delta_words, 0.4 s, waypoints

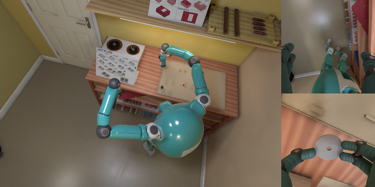R 258 1325 1041, 0 100 -1, 22 -1 -98, 42, tips 0 -30 129, 12 30 132, -12 28 131. L -135 1121 531, 0 100 0, 52 0 86, 126, tips 0 75 145, 12 -74 147, -12 -74 147. Base. Camera 2313, 3 89 46, 100 -3 0

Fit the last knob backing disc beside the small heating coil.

R left 1 tipaway 0 close 15t500507497i500494498m500494498 L left 1 tipaway 0 B562557501
